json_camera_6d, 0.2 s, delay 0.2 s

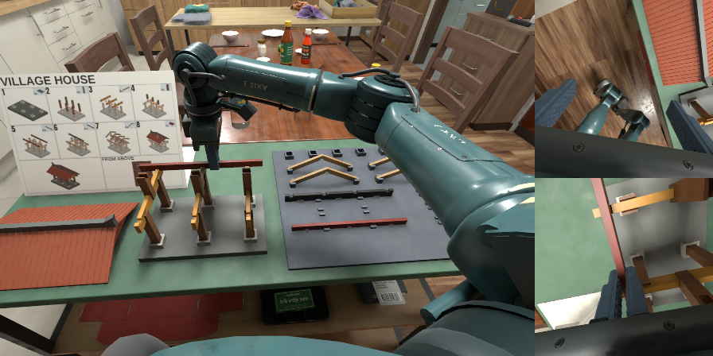R -118 -35 566, 0 73 68, 7 68 -73, 7. L -447 76 240, -1 73 68, 48 -60 64, 110. Base. Head -26 43. Camera 498, 0 -73 -68
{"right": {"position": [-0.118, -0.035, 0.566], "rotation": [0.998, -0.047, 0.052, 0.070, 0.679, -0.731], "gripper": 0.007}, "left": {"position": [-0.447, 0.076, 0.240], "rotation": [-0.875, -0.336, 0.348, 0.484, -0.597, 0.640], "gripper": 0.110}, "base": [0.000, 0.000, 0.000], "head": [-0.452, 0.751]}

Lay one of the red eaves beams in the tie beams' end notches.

{"right": {"position": [-0.118, -0.031, 0.572], "rotation": [0.998, -0.047, 0.052, 0.070, 0.679, -0.731], "gripper": 0.000}, "left": {"position": [-0.447, 0.076, 0.240], "rotation": [-0.875, -0.337, 0.348, 0.484, -0.597, 0.640], "gripper": 0.110}, "base": [0.000, 0.000, 0.000], "head": [-0.451, 0.751]}
